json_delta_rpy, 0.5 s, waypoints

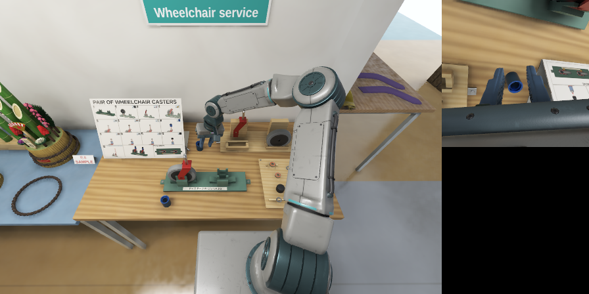R 559 220 128, 0 25 -97, -30 92 24, 30. Base. Head 0 51. Camera -1 150 799, 63 0 -78, 0 -100 0

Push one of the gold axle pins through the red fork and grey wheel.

{"arm": {"position": {"x": 53.4, "y": 46.8, "z": -25.7}, "rotation": {"roll": -1.9, "pitch": -15.9, "yaw": 50.7}}, "base": {"forward": 0.1, "left": 0.0, "turn_left": 0.0}}
